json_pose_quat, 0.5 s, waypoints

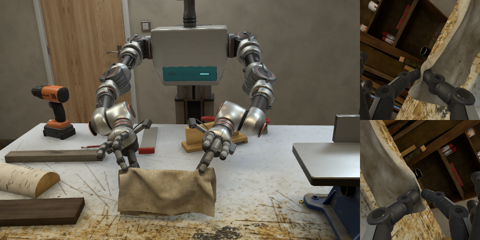R 956 -82 141, 91 31 -27, 39 -40 83, 0, tips 0 -9 145, 23 79 144, 0 9 147, -23 79 144. L 955 110 144, 91 -31 -27, -38 -40 -84, 0, tips 0 12 146, 23 -80 144, 0 -5 148, -23 -80 144. Base. Camera 1655 158 535, -93 -13 -35, -12 99 -4
{"right": {"position": [0.956, -0.082, 0.141], "rotation": [0.211, 0.620, 0.503, 0.564], "gripper": 0.000, "thumb": [0.000, -0.009, 0.145], "index": [0.023, 0.079, 0.144], "middle": [0.000, 0.009, 0.147], "ring": [-0.023, 0.079, 0.144]}, "left": {"position": [0.955, 0.110, 0.144], "rotation": [0.215, -0.616, 0.505, -0.565], "gripper": 0.000, "thumb": [0.000, 0.012, 0.146], "index": [0.023, -0.080, 0.144], "middle": [0.000, -0.005, 0.148], "ring": [-0.023, -0.080, 0.144]}, "base": [0.000, 0.000, 0.000]}

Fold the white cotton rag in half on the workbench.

{"right": {"position": [0.956, -0.081, 0.141], "thumb": [0.000, -0.002, 0.142], "index": [0.023, 0.080, 0.144], "middle": [0.000, -0.003, 0.142], "ring": [-0.023, 0.080, 0.144]}, "left": {"thumb": [0.000, 0.002, 0.142], "middle": [0.000, 0.008, 0.142], "ring": [-0.023, -0.079, 0.144]}}
